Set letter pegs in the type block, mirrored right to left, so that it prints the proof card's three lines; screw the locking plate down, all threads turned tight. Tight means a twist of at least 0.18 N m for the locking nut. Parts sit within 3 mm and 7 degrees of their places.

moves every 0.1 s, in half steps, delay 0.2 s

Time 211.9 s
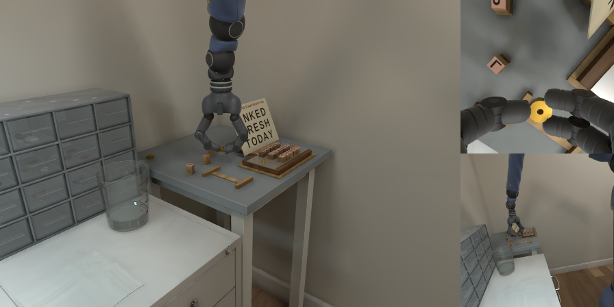C521 R494591481499600501599501488012t500482658i515516660m485517660e499410416

R583520491499522498500
R550530496502512499500
R526522495
R508506497
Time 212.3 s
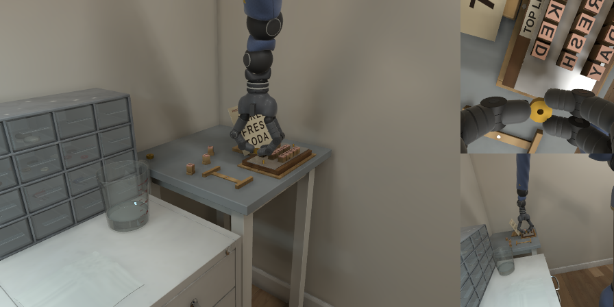C521 R517592479499600500592501462012t500482658i515516660m485517660e506410421

hold
hold
R502500499
R503504501
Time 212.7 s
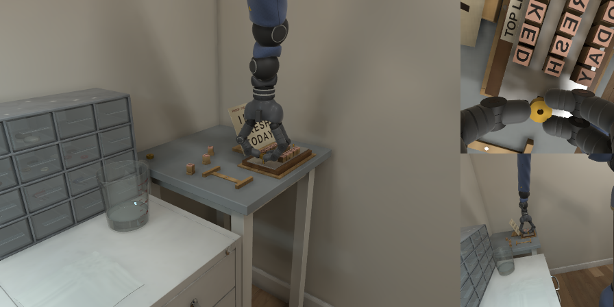C521 R520596478500600501592500460012t500482658i515516660m485517660e507412423

R503504501
R503504501
R502504499
R503506498
